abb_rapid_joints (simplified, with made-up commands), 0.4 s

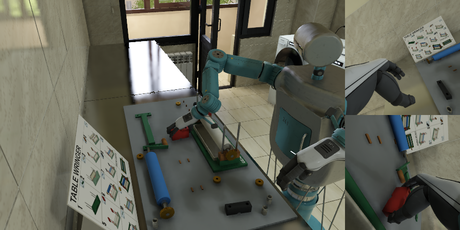R joints 116 30 -116 104 52 -82 68, 582 -208 43, 4 -50 -87, 100 7 0, 79, tips 15 2 126, 21 96 126, 4 96 125. L joints 125 88 -79 124 85 -80 53, 453 367 251, 17 -21 -96, -97 -20 -13, 60, tips 15 -9 125, 21 -84 126, 4 -84 126. Torso joints 240. Base. Camera 851 747 713, -20 -84 -50, -97 25 -2
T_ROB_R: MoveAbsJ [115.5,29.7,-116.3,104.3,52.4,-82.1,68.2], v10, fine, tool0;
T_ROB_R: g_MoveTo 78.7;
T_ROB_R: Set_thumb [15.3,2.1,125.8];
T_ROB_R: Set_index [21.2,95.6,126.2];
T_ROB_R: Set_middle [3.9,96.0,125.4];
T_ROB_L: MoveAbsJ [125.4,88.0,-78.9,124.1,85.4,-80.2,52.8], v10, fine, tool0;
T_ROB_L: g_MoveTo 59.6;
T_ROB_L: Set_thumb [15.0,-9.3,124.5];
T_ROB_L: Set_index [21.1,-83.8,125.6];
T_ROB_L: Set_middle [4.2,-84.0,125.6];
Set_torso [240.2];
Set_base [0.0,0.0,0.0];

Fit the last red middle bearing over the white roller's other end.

T_ROB_R: MoveAbsJ [118.7,29.1,-113.2,105.7,56.6,-85.7,66.5], v100, fine, tool0;
T_ROB_R: g_MoveTo 63.7;
T_ROB_R: Set_thumb [16.4,30.9,125.2];
T_ROB_R: Set_index [20.3,74.0,127.3];
T_ROB_R: Set_middle [4.2,82.9,124.6];
T_ROB_L: MoveAbsJ [125.4,88.1,-79.0,124.1,85.4,-80.2,52.7], v10, fine, tool0;
T_ROB_L: g_MoveTo 59.5;
T_ROB_L: Set_thumb [15.0,-9.4,124.5];
T_ROB_L: Set_middle [4.3,-84.0,125.7];
